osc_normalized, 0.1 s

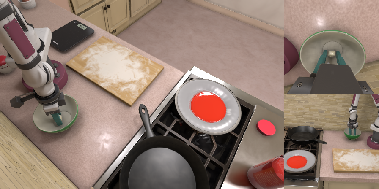R 77 -205 22, -15 0 -99, 22 -97 -4, 31. Camera 325 -533 610, 10 55 -83, 99 -14 3

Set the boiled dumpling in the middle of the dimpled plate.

[0.000, 0.000, 0.000, 0.000, 0.000, 0.000, 0.30]
